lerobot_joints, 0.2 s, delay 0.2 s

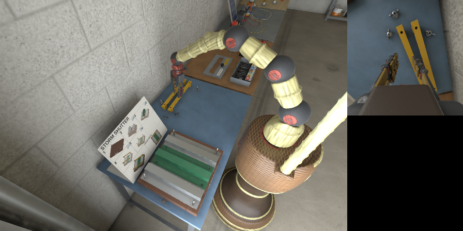R joints 11 37 24 68 1 52 -82, 721 -129 930, -1 1 -100, 95 -32 -1, 44. Torso joints 259. Base. Camera 226 769 1834, 34 -57 -75, -87 -49 -3
{"j1.pos": 10.8, "j2.pos": 37.4, "j3.pos": 23.9, "j4.pos": 67.6, "j5.pos": 0.6, "j6.pos": 51.6, "j7.pos": -82.3, "grip.pos": 33, "t1.pos": 259.1, "forward.pos": 0.0, "left.pos": 0.0, "turn_left.pos": 0.0}

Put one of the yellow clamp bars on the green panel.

{"j1.pos": 17.1, "j2.pos": 51.8, "j3.pos": 16.1, "j4.pos": 51.2, "j5.pos": 0.1, "j6.pos": 60.9, "j7.pos": -103.6, "grip.pos": 33, "t1.pos": 259.1, "forward.pos": 0.0, "left.pos": 0.2, "turn_left.pos": 0.0}
